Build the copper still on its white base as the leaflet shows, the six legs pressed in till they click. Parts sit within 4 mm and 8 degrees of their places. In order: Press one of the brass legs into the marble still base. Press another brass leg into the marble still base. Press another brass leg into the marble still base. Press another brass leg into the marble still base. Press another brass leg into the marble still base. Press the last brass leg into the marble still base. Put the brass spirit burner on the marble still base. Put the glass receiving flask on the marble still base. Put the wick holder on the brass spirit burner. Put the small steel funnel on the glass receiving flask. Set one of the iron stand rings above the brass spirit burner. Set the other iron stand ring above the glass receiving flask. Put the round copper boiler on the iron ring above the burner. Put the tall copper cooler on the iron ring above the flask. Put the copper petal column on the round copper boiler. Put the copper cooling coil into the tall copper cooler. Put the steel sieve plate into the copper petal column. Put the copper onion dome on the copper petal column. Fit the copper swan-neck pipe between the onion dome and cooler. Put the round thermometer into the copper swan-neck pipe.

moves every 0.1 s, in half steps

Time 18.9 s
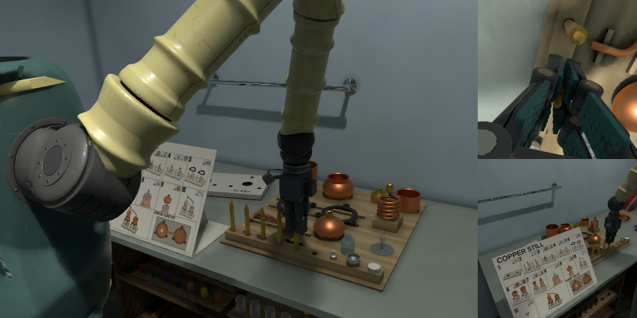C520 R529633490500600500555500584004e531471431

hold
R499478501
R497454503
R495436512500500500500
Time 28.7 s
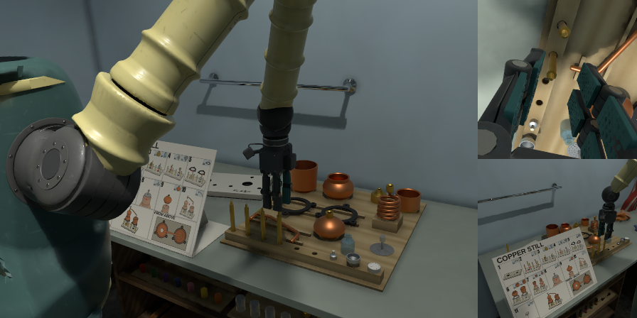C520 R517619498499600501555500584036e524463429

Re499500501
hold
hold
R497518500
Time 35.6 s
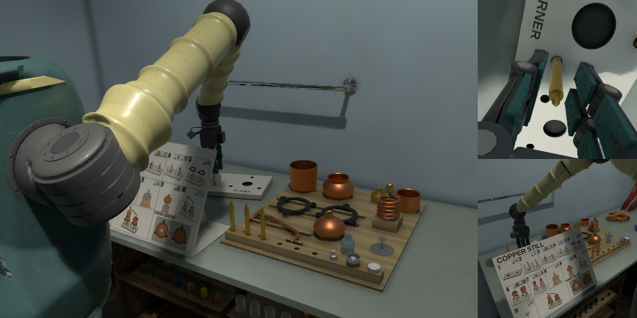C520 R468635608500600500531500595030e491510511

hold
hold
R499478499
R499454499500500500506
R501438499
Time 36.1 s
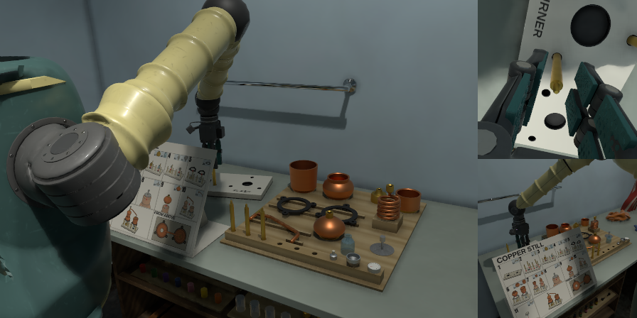C520 R467630608500600500531500595031e491507510

R505438494
R517446478497502500500e518464471
R531460460497504500500e532462462
R544480437500504500500
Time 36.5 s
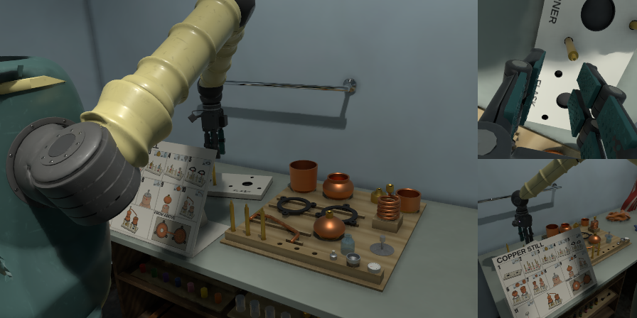C520 R472618602500600500532500595036e495498503

R555492422500506500500
R554498414499508501500
R554498411499508501500
R553498410500506500500
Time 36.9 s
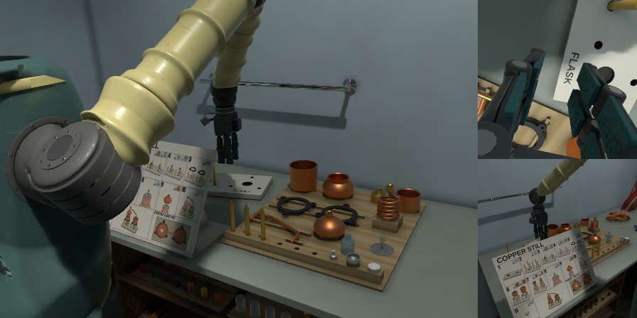C520 R484618583500600500537500593036e504488491

R548498409499506499500e538464437
R544498407497508500500
R541498408499508501500
R540498406499508501500
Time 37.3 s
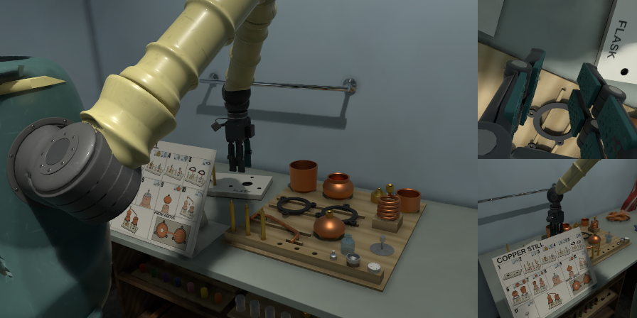C520 R494618562499600501542500591036e512480476

R537498403499506499500
R534498404499506499500
R530498402497508500500
R527498400497508500500e521472433
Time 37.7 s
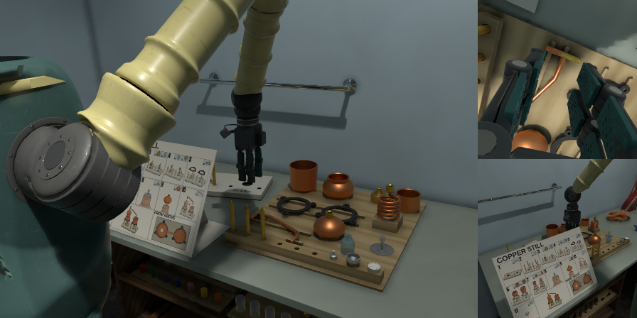C520 R502617541500600500547500588036e516472462

R524498400500508500500e517472431
R521498400500506500500
R517498399497506500500
R514500402497508500500
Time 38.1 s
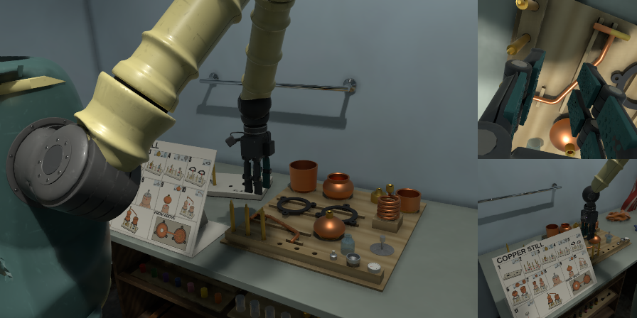C520 R506617521499600501551500586036e519465447

R513502403497508500500
R507510425
R502518450499502499500
R502514477499502499500
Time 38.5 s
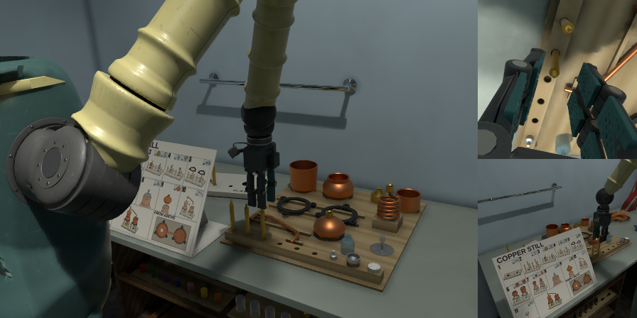C520 R508620504500600500555500584036e518461439

hold
hold
R500518497
R497536497
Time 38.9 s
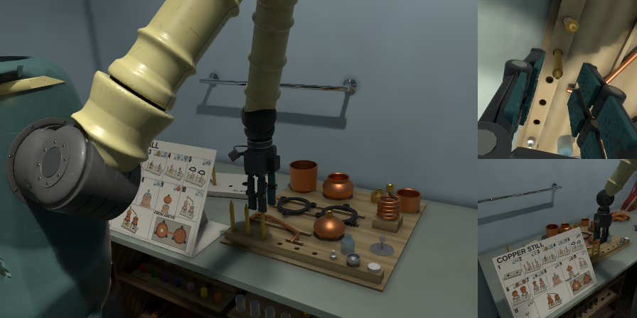C520 R508621503500600500555500584036e518462440

R497546500
R500546500
R500538500
R499530499
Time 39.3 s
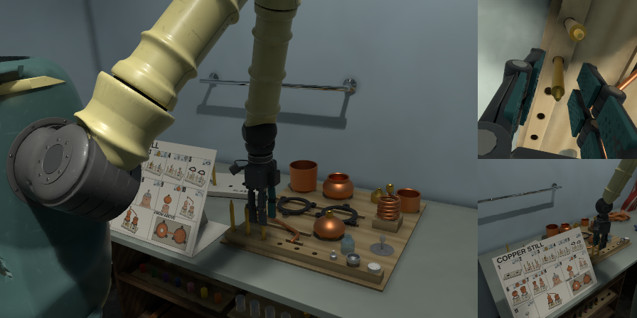C520 R508631503500600500555501584036e517466450

R500516500e503510514
hold
hold
R499498499500500500464
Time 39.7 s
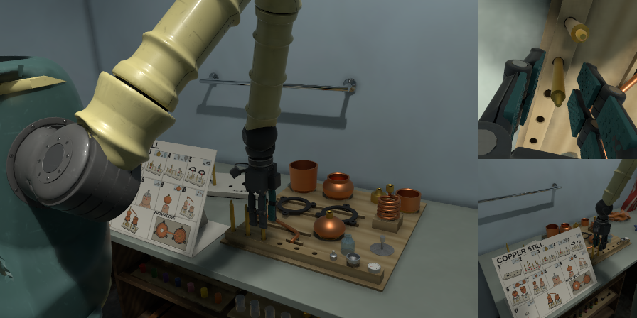C520 R508633503500600500555500584036e518467452

hold
R499500501
hold
hold
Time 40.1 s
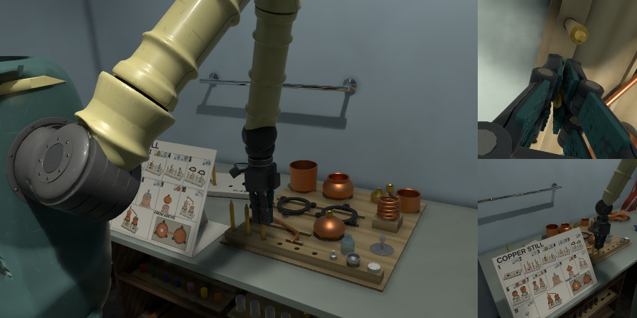C520 R508633503500600500555500584004e518467452

hold
R500478500
R499452501
R495434512
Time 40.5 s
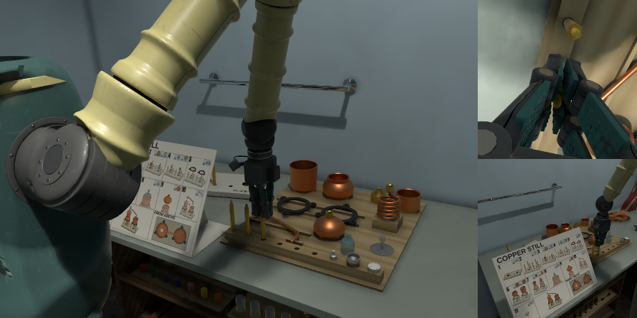C520 R508626504500600500555500584003e518465447

R491428527500498500500
R486442557500494500500
R480462584499492501500
R475478602499492501500
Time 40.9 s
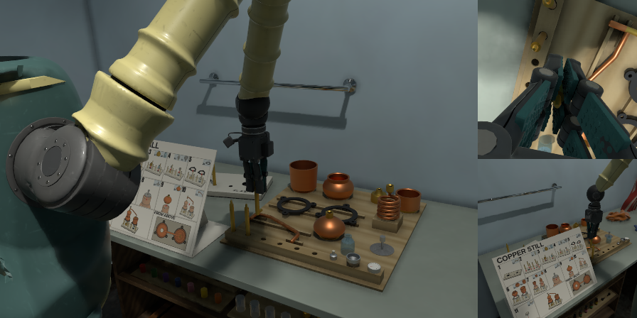C520 R504615518499600499551501586003e517462443

R474486609500492500500
R474496609501492499500e492530568
R472506607503492500500
R474514606503492500500
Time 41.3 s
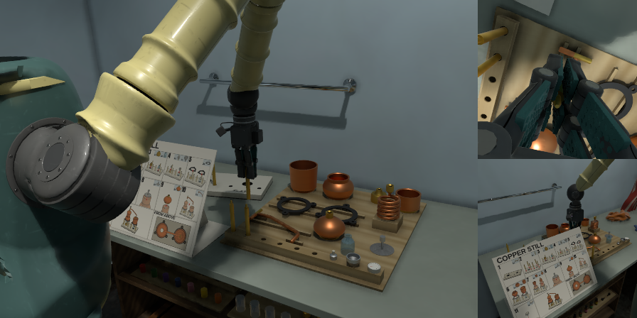C520 R498615541500600499546501589003e515469458

R474518606501492501500
R472520607500492500500
R472520607501492499500
R474520606503492500500
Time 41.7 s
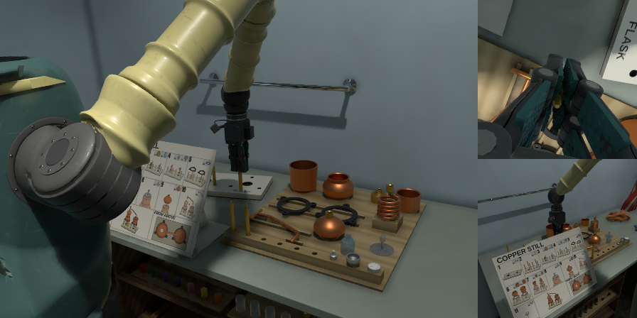C520 R492619565500600498540502591003e511479476

R474520606503492500500
R474520606503492500500e480560569
R474522606503492500500
R475522604501492499500
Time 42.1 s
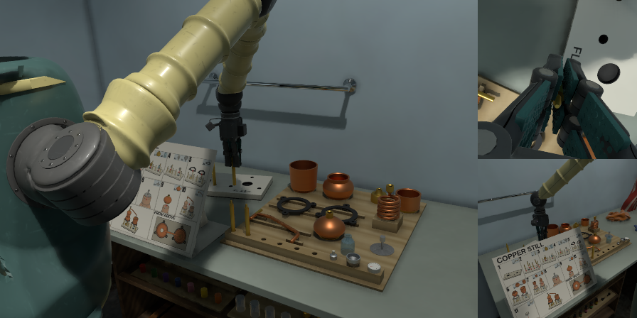C520 R486623588499600498535502594003e507493492

R475522599501492499500
R481530577503494500500
R490534550503496500500
R497522521
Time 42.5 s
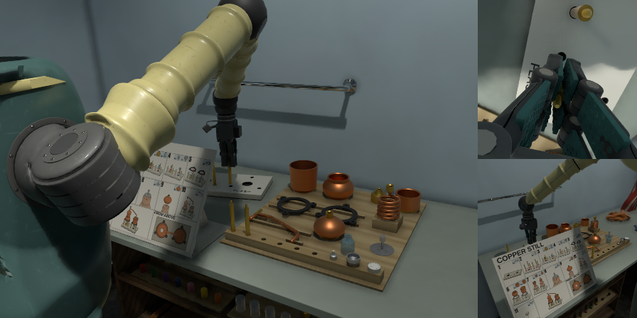C520 R482629602499600498531502595003e501505503

hold
hold
R500498500
hold
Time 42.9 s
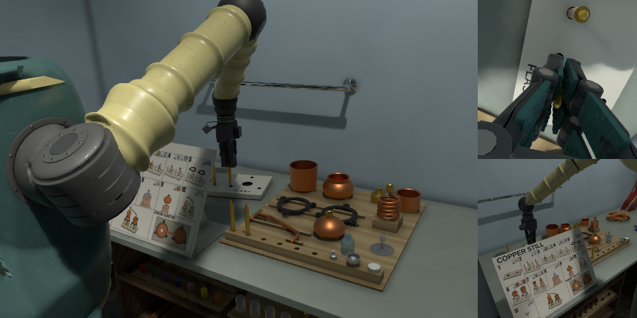C520 R482630603499600499531501595003e501506504

R500504503501498499500
R500506503
R501512501
R501518501
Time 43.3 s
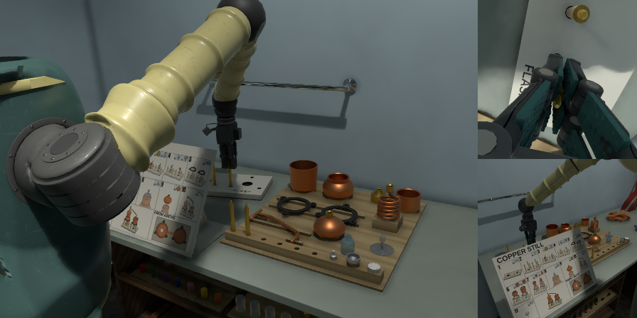C520 R482632603500600500530500595003e500507505

R500522500
R500526500
R500524500
R500522500
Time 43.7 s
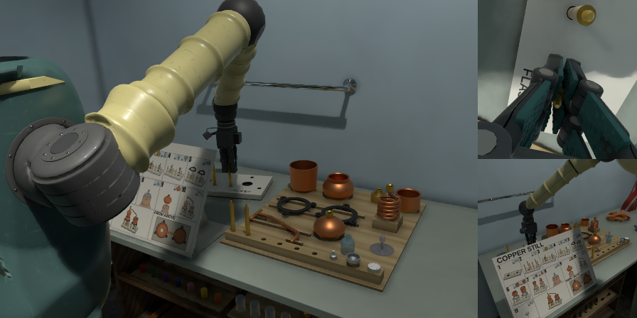C520 R482635603500600500530500595003e500509506

R501522501
hold
R501508501
R501496501e504498496
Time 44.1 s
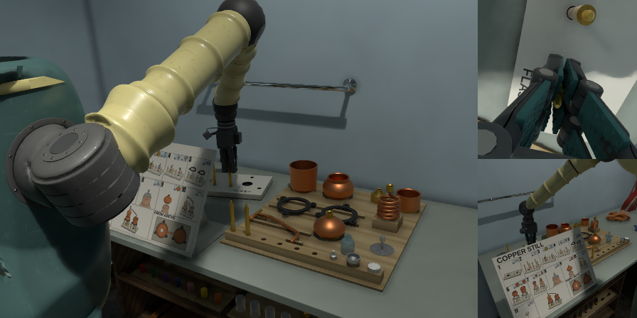C520 R482635603500600500530500595003e500509506

R501492501e504496496
Re501498499
hold
hold
R501496501500500500524
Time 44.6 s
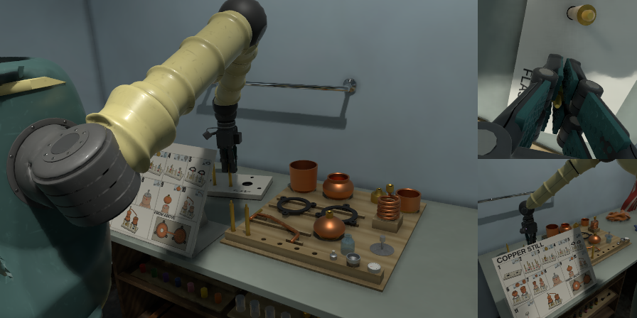C520 R482635603500600500530500595003e501509505

R501498501
R501500501
hold
hold
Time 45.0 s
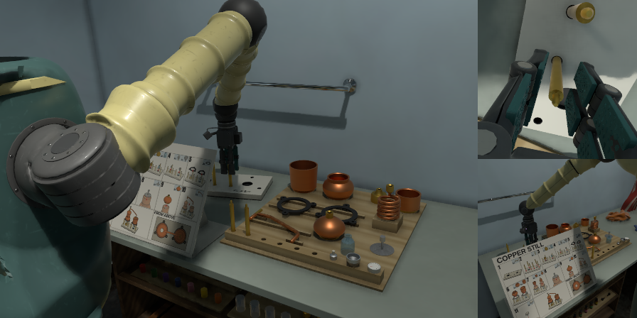C520 R483635603500600500530500595030e501509505

hold
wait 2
R499476501
R500450500500500500506
R500434497
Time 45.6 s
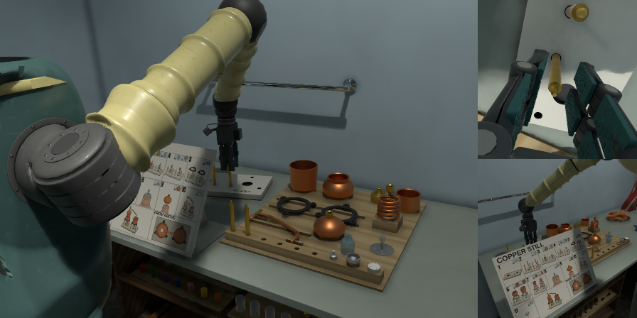C520 R483630604500600500530500595030e501506504

R502434489
R511448470499502499500
R522464444499504499500
R529482418500504500500e538452443
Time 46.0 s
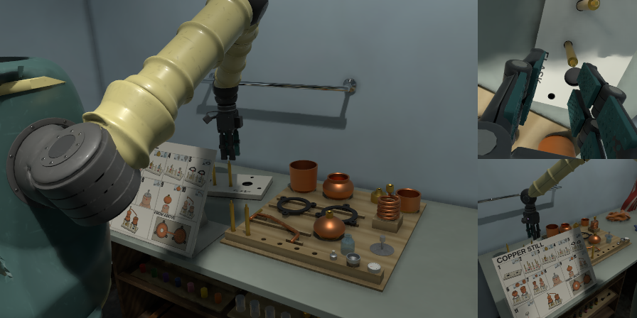C520 R484619599501600500531500595036e502496497

R534492404499506501500
R536498398499506501500
R535498396499506501500
R531498395500506500500
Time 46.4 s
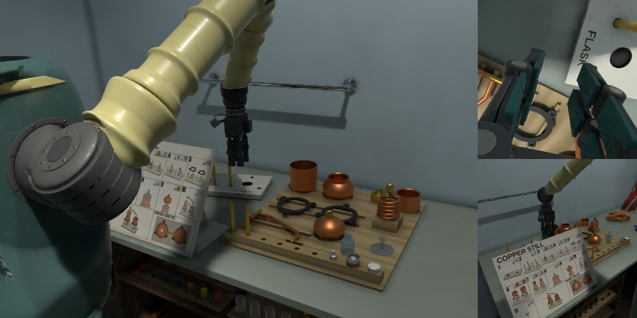C520 R493618575500600500535500594036e511485482

R532498394499508499500
R529498394497508500500e527464432
R525498396499508501500
R522500396499508501500
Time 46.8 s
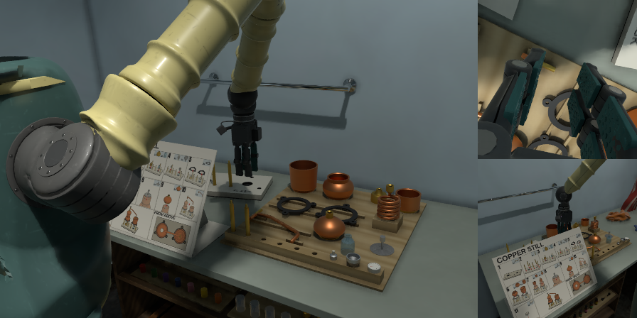C520 R499617552500600501541499591036e516476467

R518498394497508500500
R511498393497508500500
R504498392499510499500
R494498394499512499500
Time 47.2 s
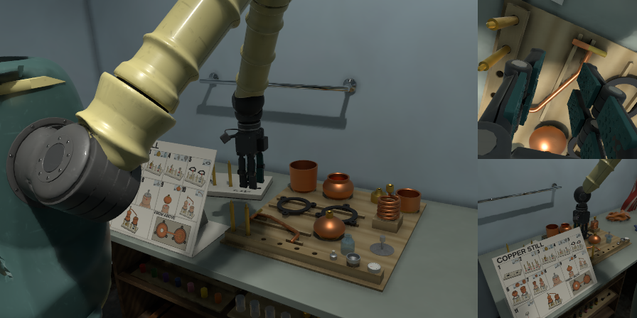C520 R502617528500600501547499588036e517467453

R481500402497514500500e484464455
R477510425497512500500
R481518450497508500500
R488514478
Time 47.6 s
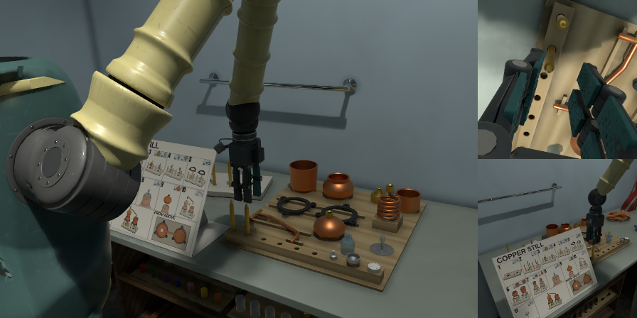C520 R499618512500600500554500584036e512461447

R494506495500502500500
R499500499
hold
R500502500
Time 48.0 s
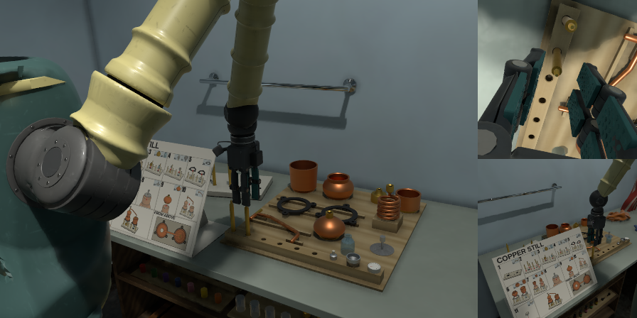C520 R497620510500600500555500584036e511460448

R499518501
R497534500
R497544500
R500546500
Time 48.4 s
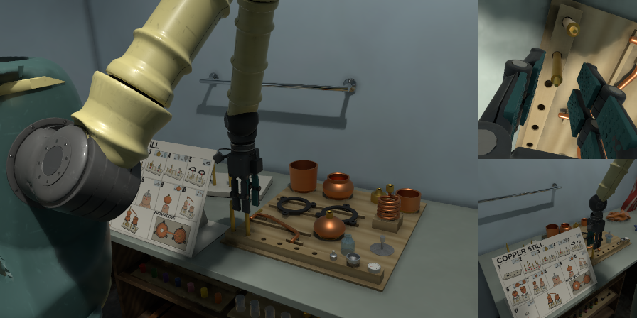C520 R497626510500600500555500584036e511463454

R499540499
R500530500
R500516500500500500500
hold
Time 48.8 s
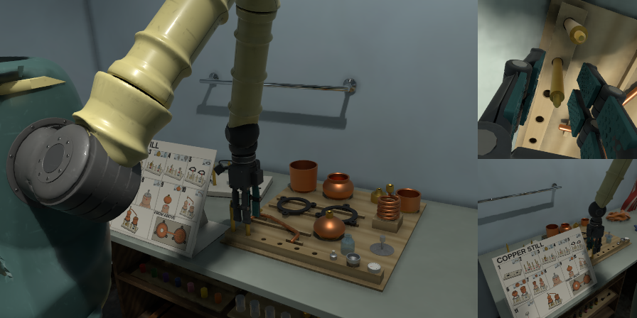C520 R497633510500600500555500584036e510466461

hold
R500498500500500500464
hold
hold
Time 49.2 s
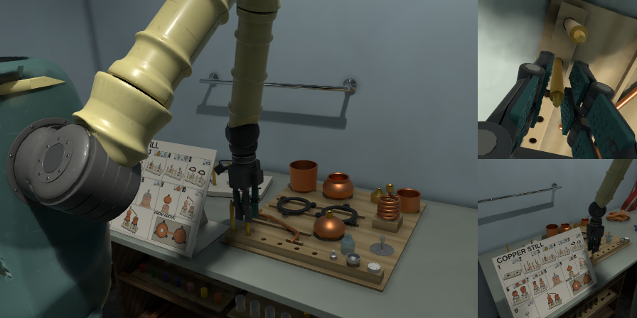C520 R497633510500600500555500584020e510466461

hold
hold
hold
R499478501
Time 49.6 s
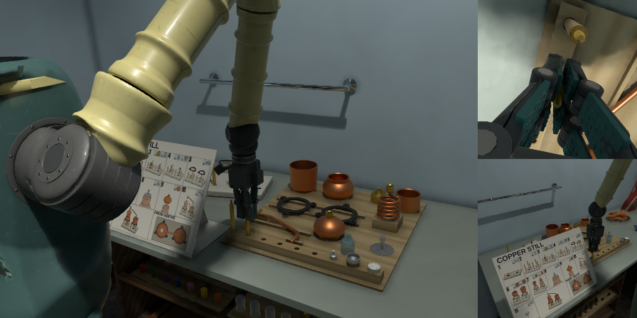C520 R497633510500600500555500584004e510466461

R500456503
R509448514500496500500
R521454530500494500500
R532472559500492500500
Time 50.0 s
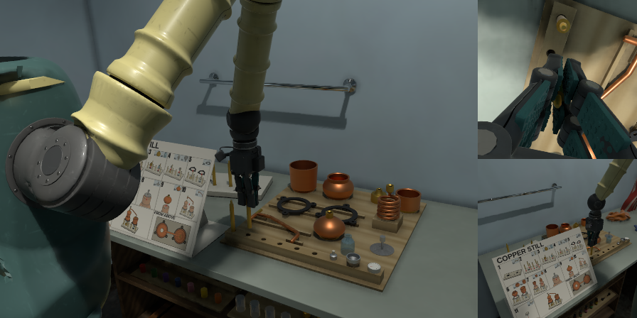C520 R499623514500600500553500585004e513463452

R536492582500490500500e543540509
R533502598500488500500e537550531
R524506604500490500500e522548547
R515504606501490499500e510546555
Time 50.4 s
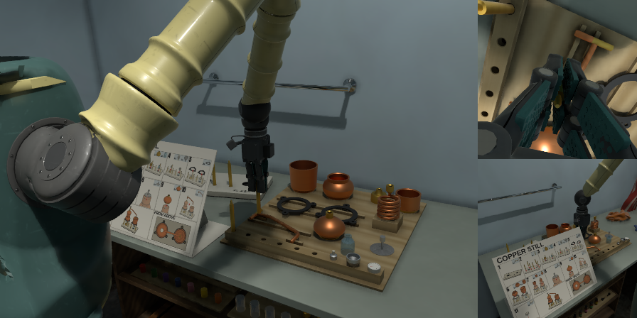C520 R506623534499600499546501589003e521473457

R508504607501492499500
R503504606503492500500
R503504606503492500500
R501504606501494499500
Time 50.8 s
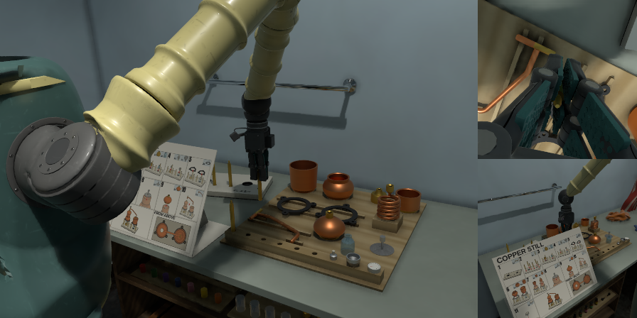C520 R508623557499600499540501592003e521484470

R495504606501494499500
R492504607501494499500
R494506608501494499500
R492506607503494500500e482560562
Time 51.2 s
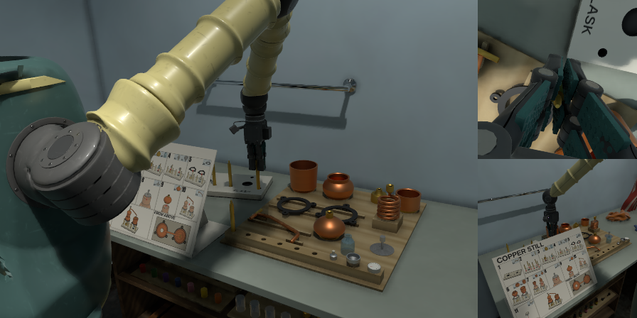C520 R507624580500600498536502593003e517495485

R489504607e477560560
R489504607503496500500e469562564
R486504607501494499500e462566565
R486506604
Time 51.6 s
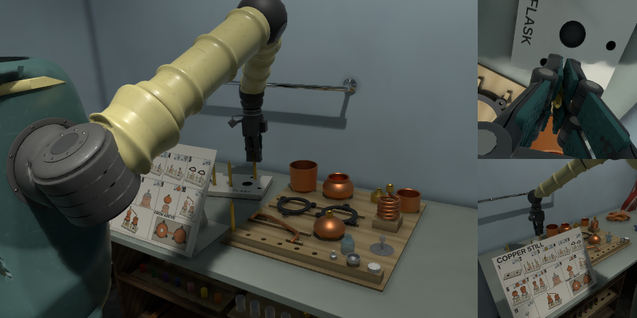C520 R505625601499600499533501594003e510510499

R487510597501496499500
R489518574
R492526550503498497500
R497518524
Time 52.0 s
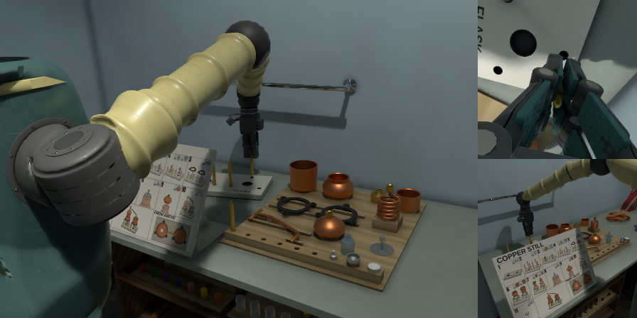C520 R502628619499600498531502595003e502524510

hold
hold
R499500499
hold
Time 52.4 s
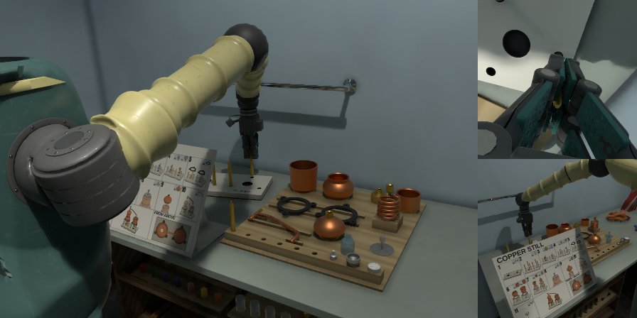C520 R502629621500600500530500595001e501524511

hold
hold
R499500501
R499500501
hold
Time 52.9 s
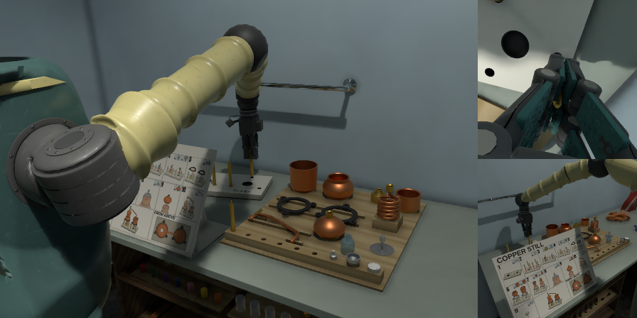C520 R502630622500600499530500595001e501525511

hold
R500500500501500501500
R500506500
R500514500
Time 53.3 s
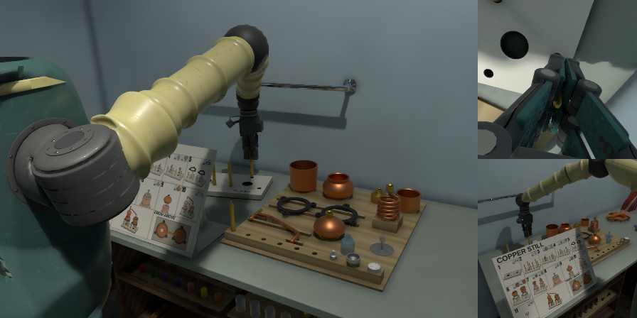C520 R502630621500600500530500595001e502525511

R500518500
R500520500
R500524500
R500522500
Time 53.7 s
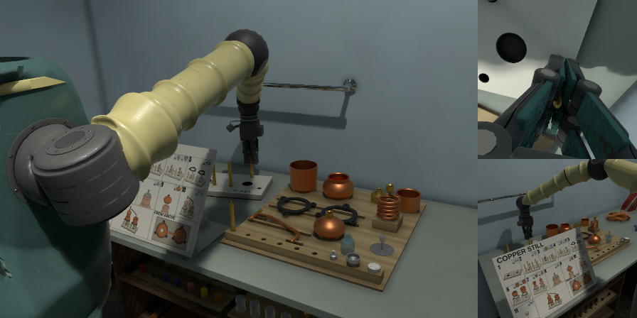C520 R502635621500600500530500595001e502528512

R500522500
R501524501
R500522500
R500508500
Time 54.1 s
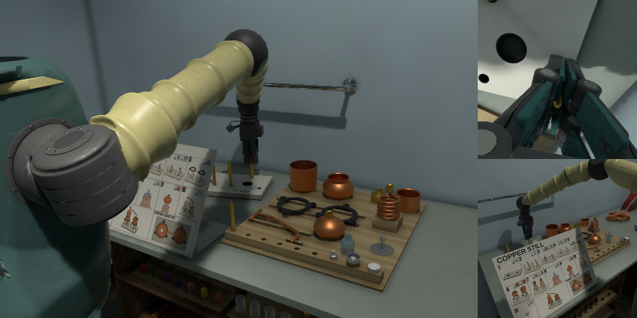C520 R502635621500600500531500595001e502528512

R501496501
R500492500
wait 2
R500496500500500500524
R500498500
